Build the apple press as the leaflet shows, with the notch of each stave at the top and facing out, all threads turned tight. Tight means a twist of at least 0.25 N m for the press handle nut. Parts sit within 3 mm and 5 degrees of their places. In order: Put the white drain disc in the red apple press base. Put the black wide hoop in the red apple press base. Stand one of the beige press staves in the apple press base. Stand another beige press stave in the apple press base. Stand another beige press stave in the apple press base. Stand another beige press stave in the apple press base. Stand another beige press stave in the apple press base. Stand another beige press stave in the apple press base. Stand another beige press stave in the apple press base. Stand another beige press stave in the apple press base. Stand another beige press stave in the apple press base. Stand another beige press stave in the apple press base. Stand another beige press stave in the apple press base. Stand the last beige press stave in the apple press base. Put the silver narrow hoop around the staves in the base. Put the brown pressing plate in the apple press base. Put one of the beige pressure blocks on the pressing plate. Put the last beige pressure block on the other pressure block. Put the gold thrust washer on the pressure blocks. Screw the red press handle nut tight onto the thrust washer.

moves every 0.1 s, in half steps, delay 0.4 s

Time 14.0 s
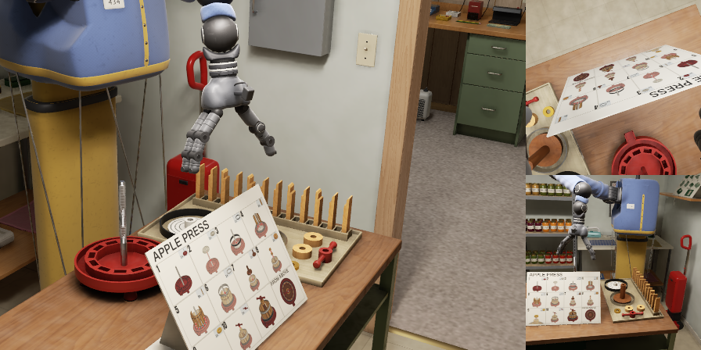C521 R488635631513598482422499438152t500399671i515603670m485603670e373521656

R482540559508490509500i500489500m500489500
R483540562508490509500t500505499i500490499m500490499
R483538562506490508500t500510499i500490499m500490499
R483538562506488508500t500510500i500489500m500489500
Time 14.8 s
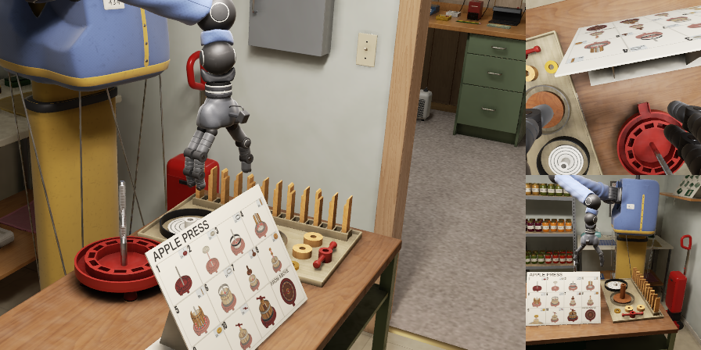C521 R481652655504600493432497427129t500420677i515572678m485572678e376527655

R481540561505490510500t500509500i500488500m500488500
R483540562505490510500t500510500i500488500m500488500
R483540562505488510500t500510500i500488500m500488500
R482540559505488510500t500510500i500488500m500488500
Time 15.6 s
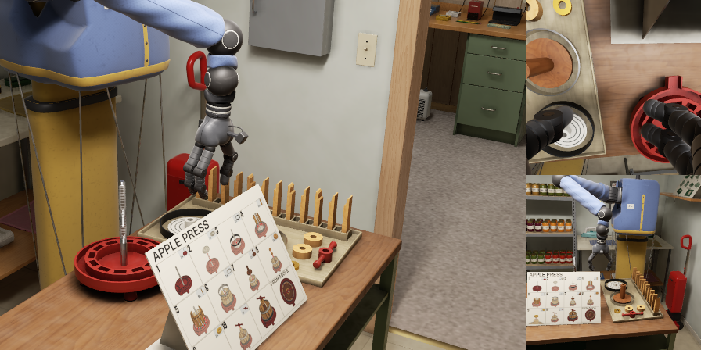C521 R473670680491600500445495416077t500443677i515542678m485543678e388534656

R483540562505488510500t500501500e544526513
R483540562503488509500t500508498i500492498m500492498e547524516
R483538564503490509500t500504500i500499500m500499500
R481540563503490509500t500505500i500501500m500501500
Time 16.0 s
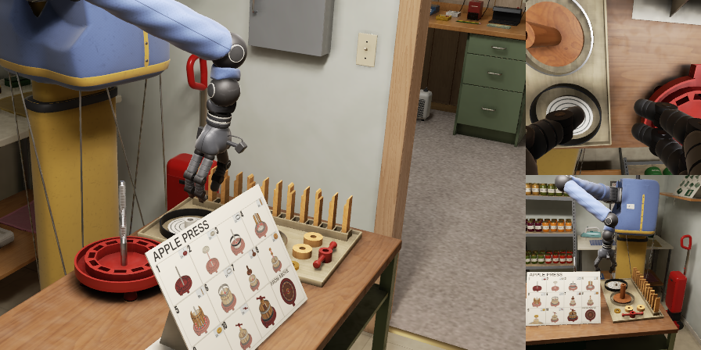C521 R470679692483599502453494412054t500457677i515533678m485533678e396539658

R483540562503490509500t500504499i500499500m500499500
R481542561501490509500t500502500i500502500m500502500
R483540562502492507500
R481540561502492507500
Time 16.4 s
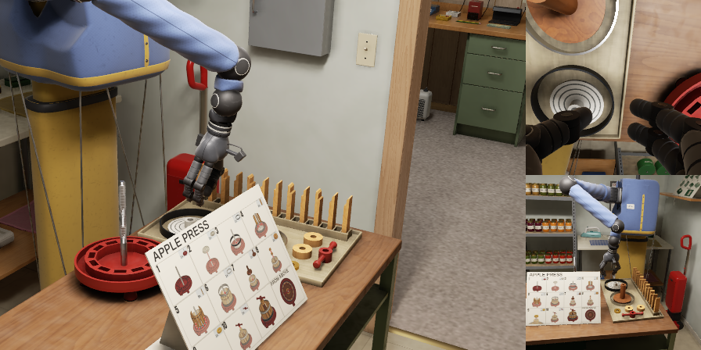C521 R467687703477597503460493409041t500464676i515528677m485528677e406544661

R485540558502492507500
R486542554502492507500
R490540537500494506500
R494536519
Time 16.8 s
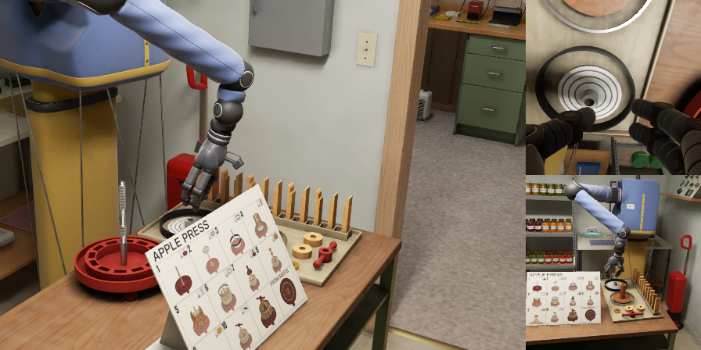C521 R462697717470595503467492406040t500468676i515530678m485530678e416551665

R498520506
R499506504502500501500
hold
hold
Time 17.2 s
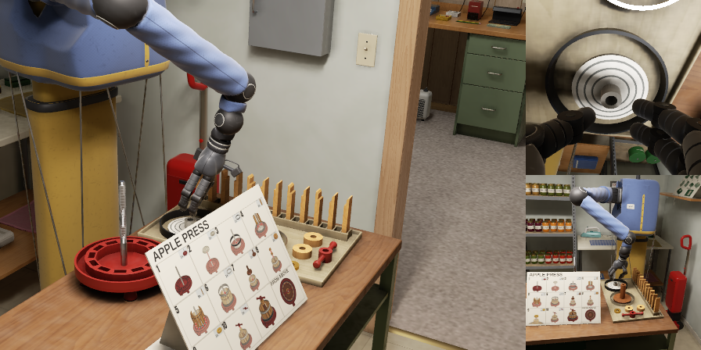C521 R459706727465594502473492404041t500468676i515531678m485531678e424559670

R497500503498502499500
R494506504498504499500e499504497
R495524503501504498500
R499538502
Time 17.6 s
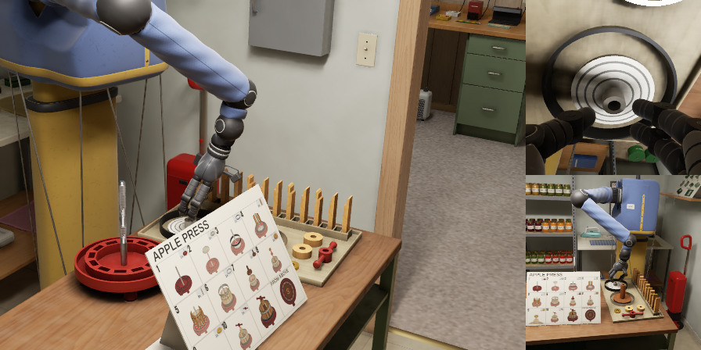C521 R459709727464593502473492404041t500468676i515531678m485531678e425561670

R497534501
R499518504
R499504502498500499500
hold
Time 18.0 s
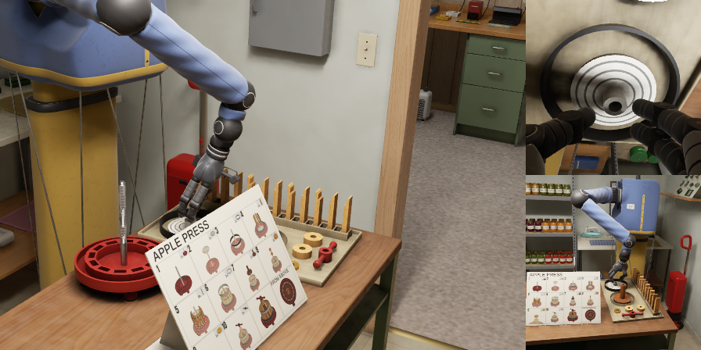C521 R458711728465593503471492404041t500468676i515531678m485531678e425563670

hold
hold
hold
hold
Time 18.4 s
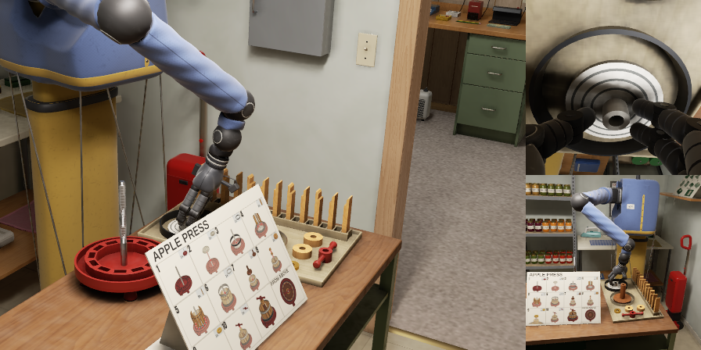C521 R458716728465594503471492405041t500468676i515531678m485531678e425567671

hold
R499500502
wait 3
Rt500505500i500496500m500496500
hold
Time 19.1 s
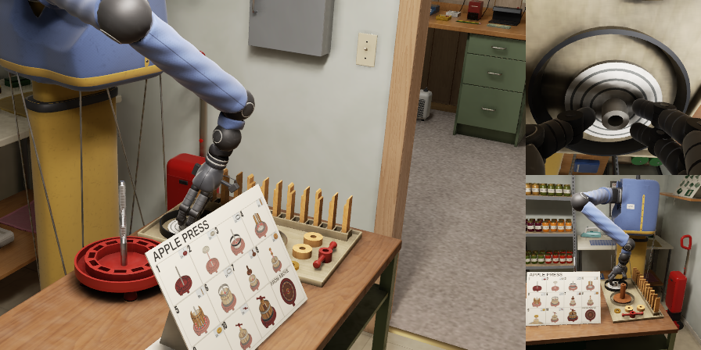C521 R458716728465594503471492405041t500468676i515531678m485531678e425567671

Rt500505500i500496500m500496500
Rt500504500i500496500m500496500
Rt500504500i500496500m500496500
Rt500504500i500496500m500496500
Rt500499500i500496500m500496500
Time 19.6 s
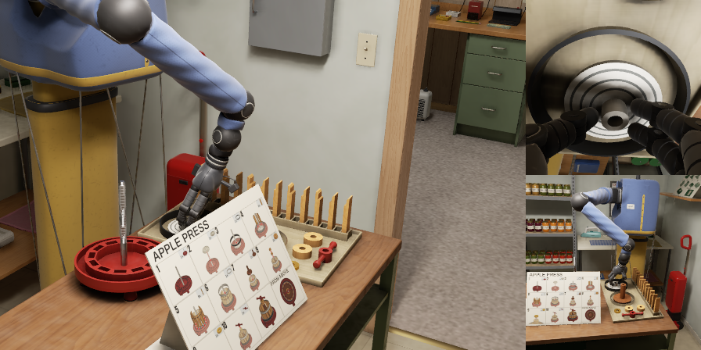C521 R458717727465594503471492405033t500472676i515528678m485528678e425567670

Rt500499500i500496500m500496500
Ri500496500m500496500
Ri500496500m500501500
Ri500496500
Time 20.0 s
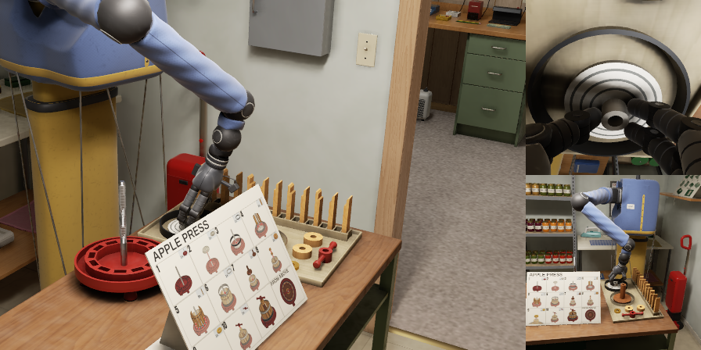C521 R458716727465594502471492405026t500476677i515525678m485523678e425567671

Ri500495500
Rt500507498i500496499m500495499
Rt500521492i500486495m500484495
Rt500533485i500476490m500475490
Rt500535482i500473488m500474489
Rt500535482i500472487m500473488
hold
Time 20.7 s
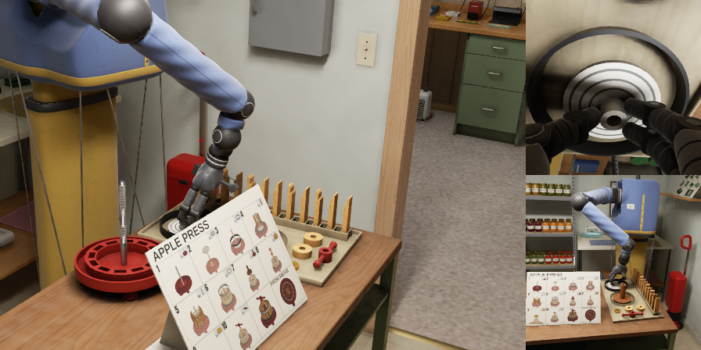C521 R458716727465594502471491405023t500475676i515521678m485521678e426566671

hold
R501494503t500529486i500476490m500478491
R501486503t500524489i500480492m500482493
R499464502
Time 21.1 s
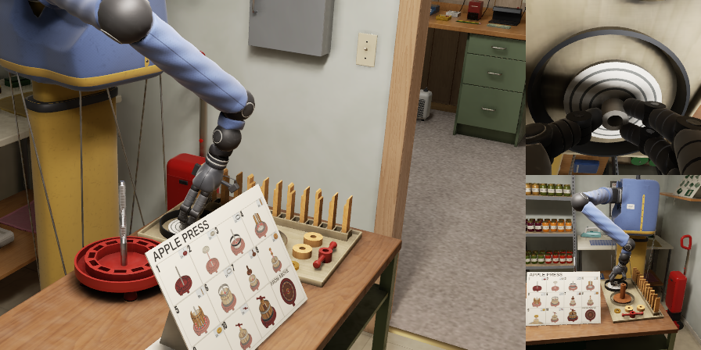C521 R458717727465594502471491405019t500478676i515520677m485519677e426567671

R497442501500502500500
R492420487500512500500
R484408467500526500500t500528487i500477490m500479491e434438463
R472408444502536501500t500531485i500474489m500476490
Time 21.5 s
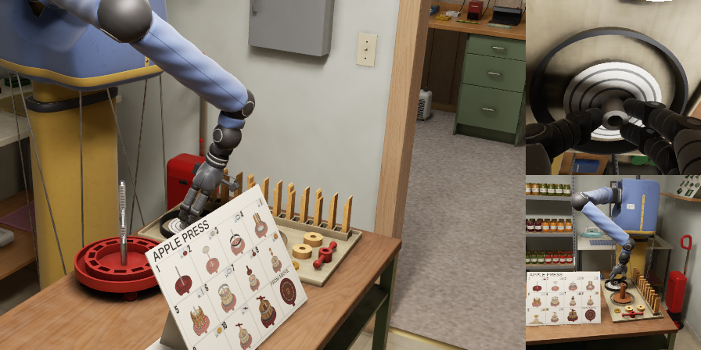C521 R458715727465594502471492405019t500478676i515520677m485519677e425566671

R465412427501542503500t500534482i500472487m500473488
R462416420501546503500
R462416418499548502500
R462416420499548502500t500533483
